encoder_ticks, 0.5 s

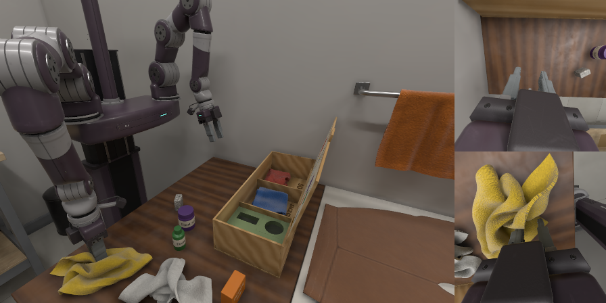R joints 37 59 30 110 1 -19 61, 253 -335 22, 0 -1 -100, -99 15 0, 31. L joints 0 20 24 144 -1 -27 -8, 322 187 215, 32 0 -95, -14 -99 -4, 40. Torso joints 838. Base. Camera 793 -530 532, -46 79 -41, 87 50 -1
2470,2714,2390,3304,2054,1828,2741,31,2048,2281,2316,3685,2041,1743,1961,40,838,0,0,2048

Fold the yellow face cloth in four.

2469,2732,2391,3288,2054,1826,2741,31,2048,2281,2316,3684,2041,1743,1961,40,838,0,0,2048
